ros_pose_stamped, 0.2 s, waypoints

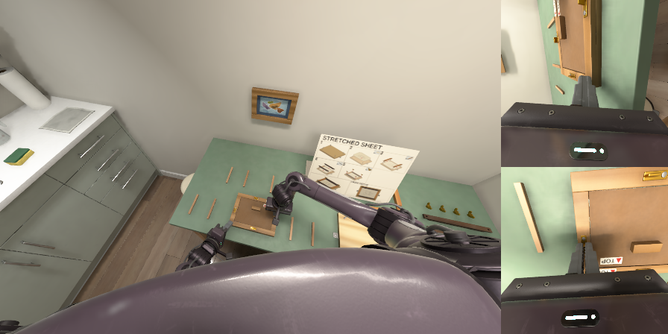R 375 -181 36, 0 0 -100, 39 92 0, 3. L 364 44 34, 68 -54 -49, -38 31 -87, 0. Base. Camera 124 -13 826, 56 -10 -82, -17 -99 0
right_pose: {position: {x: 0.3754, y: -0.1809, z: 0.0361}, orientation: {x: 0.197, y: 0.980, z: -0.002, w: 0.001}}
right_gripper: {position: 0.0028}
left_pose: {position: {x: 0.3640, y: 0.0442, z: 0.0339}, orientation: {x: -0.373, y: 0.780, z: -0.453, w: 0.218}}
left_gripper: {position: 0.0000}
base: {forward: 0.0000, left: 0.0000, turn_left: 0.000}

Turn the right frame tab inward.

right_pose: {position: {x: 0.3758, y: -0.1780, z: 0.0365}, orientation: {x: 0.102, y: 0.995, z: -0.002, w: 0.000}}
right_gripper: {position: 0.0000}
left_pose: {position: {x: 0.3637, y: 0.0443, z: 0.0331}, orientation: {x: -0.373, y: 0.780, z: -0.452, w: 0.217}}
left_gripper: {position: 0.0003}
